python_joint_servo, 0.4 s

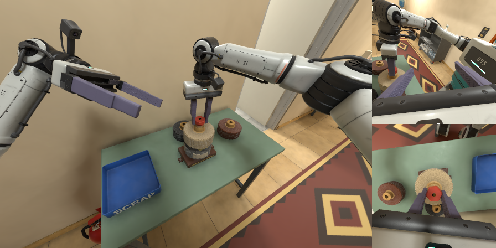R joints 99 20 -90 71 -83 96 -135, 548 -114 227, 0 0 -100, -9 100 0, 43. L joints 67 36 -38 89 -47 89 -25, 411 50 402, -36 -88 -32, -88 20 43, 128. Torso joints 341. Base. Head -7 41. Camera 154 -10 558, 75 -9 -66, -12 -99 0
right.servo_j([1.730, 0.357, -1.572, 1.231, -1.445, 1.673, -2.354])
right.gripper.move(0.043)
left.servo_j([1.165, 0.622, -0.663, 1.558, -0.827, 1.559, -0.434])
left.gripper.move(0.128)
torso.move(0.341)
base.move(0.000, 0.000, 0.000)
head.move(-0.116, 0.715)

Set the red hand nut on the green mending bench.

right.servo_j([1.732, 0.360, -1.575, 1.236, -1.441, 1.672, -2.230])
right.gripper.move(0.055)
head.move(-0.119, 0.715)
